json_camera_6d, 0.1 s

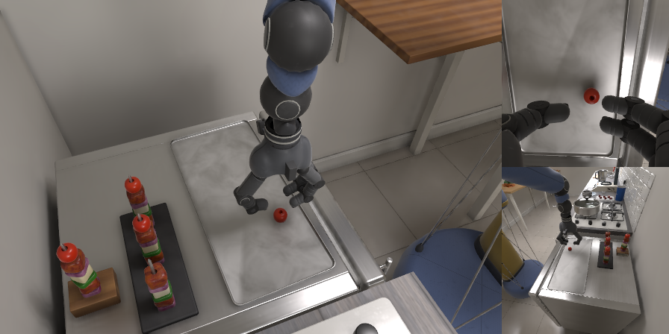R 51 71 787, 0 67 74, 94 -26 24, 39, tips 0 -31 158, 15 30 160, -15 30 160. Camera 1548, -1 -67 -74
{"arm": {"position": [0.051, 0.071, 0.787], "rotation": [-0.350, -0.691, 0.632, 0.937, -0.259, 0.236], "gripper": 0.039, "thumb": [0.000, -0.031, 0.158], "index": [0.015, 0.030, 0.160], "middle": [-0.015, 0.030, 0.160]}}

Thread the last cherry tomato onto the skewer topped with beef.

{"arm": {"position": [0.059, 0.069, 0.796], "rotation": [-0.350, -0.691, 0.632, 0.937, -0.264, 0.230], "gripper": 0.039, "thumb": [0.000, -0.031, 0.158], "index": [0.015, 0.030, 0.160], "middle": [-0.015, 0.030, 0.160]}}
